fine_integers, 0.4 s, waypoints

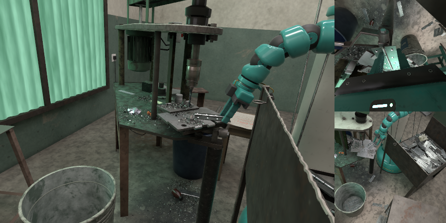R 39 -409 642, -4 -37 -93, 96 24 -14, 36. Camera 757 -403 898, -90 -28 -35, -32 95 7
3852,-40920,64204,17653,23087,-4792,3596

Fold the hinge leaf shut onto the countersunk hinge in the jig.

3747,-40858,64243,17715,22418,-3373,2616
